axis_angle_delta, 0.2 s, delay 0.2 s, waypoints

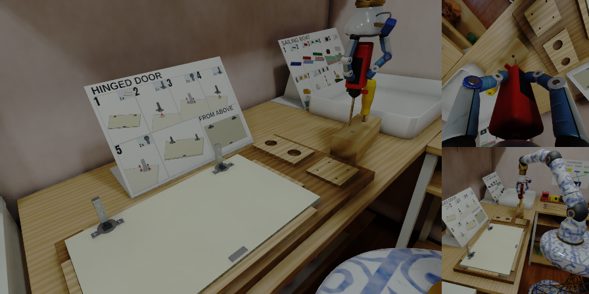R 428 -428 233, 0 -1 -100, 94 34 0, 40, tips 0 -22 146, 19 15 146, -32 20 145. Base. Camera 136 256 416, 69 -54 -48, -65 -76 -9

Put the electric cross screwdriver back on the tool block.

position: -0.2 -0.5 -0.3; rotation: -0.86 -0.16 0.49 0.3; gripper: 2.5; thumb: -0.2 1.9 -1.0; index: -3.0 -1.0 -1.8; middle: 4.1 -2.2 -2.5
base: 0.0 0.0 0.0
